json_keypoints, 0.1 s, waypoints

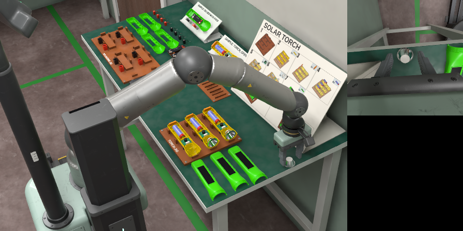R -160 -588 32, -3 -1 -100, -2 100 -1, 52. Camera -1019 140 1206, 70 -28 -66, -44 -90 -9
{"arm": {"points": [-157.1, -587.3, 152.1, -159.7, -623.9, 32.4, -160.8, -552.0, 32.0]}}

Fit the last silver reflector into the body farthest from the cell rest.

{"arm": {"points": [-156.3, -587.6, 138.1, -159.9, -623.8, 18.3, -160.9, -551.9, 18.1]}}
